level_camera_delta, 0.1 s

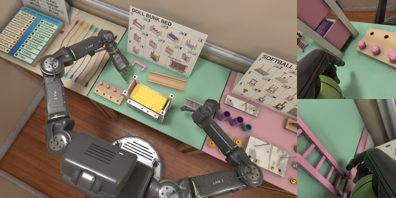R 338 1045 266, 38 91 -17, 42 0 91, 43, tips 15 7 125, 15 87 125, 6 44 75, -10 40 66, -22 39 60. L -169 999 489, 0 100 0, -58 0 82, 70, tips 15 11 123, 15 -103 125, 6 -43 74, -10 -40 66, -21 -39 59. Base. Camera 1829, -1 95 31, 100 1 0

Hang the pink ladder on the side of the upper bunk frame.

R503511499500500500499t500500499i500500500m500500500r500500500l500500500 L500500500500500500501t500500500i500498500m500500500r500500500l501500500 B500500500
